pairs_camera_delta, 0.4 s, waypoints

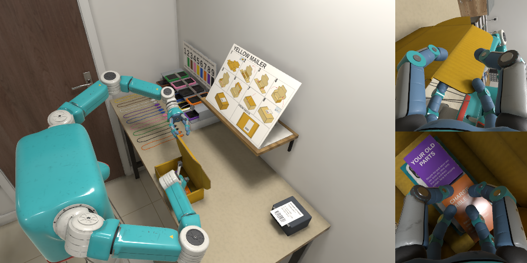R -81 256 1237, 13 28 95, 55 78 -30, 27, tips 0 -22 123, 22 0 123, 0 18 122, -18 0 122. L -71 5 1208, 35 85 -39, 64 -52 -56, 53, tips 0 32 123, 32 0 123, 0 -34 124, -32 0 123. Base. Camera 1900, 0 -76 -65

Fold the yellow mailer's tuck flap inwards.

R: position x=+0 y=+7 z=+5 rotation rx=-0.4 ry=-0.2 rz=+0.3 grip=+18 thumb thumb_x=+0 thumb_y=+0 thumb_z=+0 index index_x=+0 index_y=+0 index_z=+0 middle middle_x=+0 middle_y=+18 middle_z=+5 ring ring_x=-19 ring_y=+0 ring_z=+5 | L: position x=-12 y=+10 z=+2 rotation rx=+11.2 ry=+13.4 rz=-16.3 grip=-18 thumb thumb_x=+0 thumb_y=+0 thumb_z=-1 index index_x=+0 index_y=+0 index_z=+0 middle middle_x=+0 middle_y=+8 middle_z=-2 ring ring_x=+0 ring_y=+0 ring_z=+0
